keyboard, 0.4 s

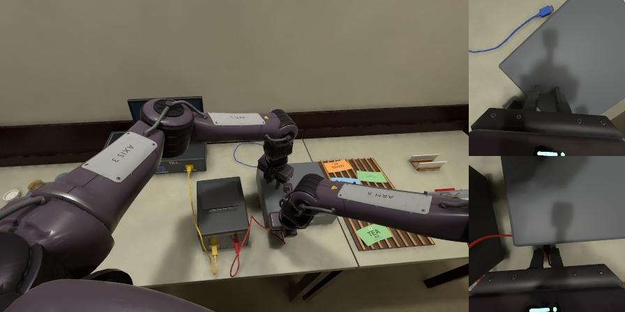R 156 685 309, -2 98 21, 100 0 8, 11. L 143 629 454, 9 99 10, 76 0 -65, 29. Base. Camera 735, 0 73 68, 100 0 0

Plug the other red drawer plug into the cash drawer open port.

R> f2 w2 z14 L> d1 r15
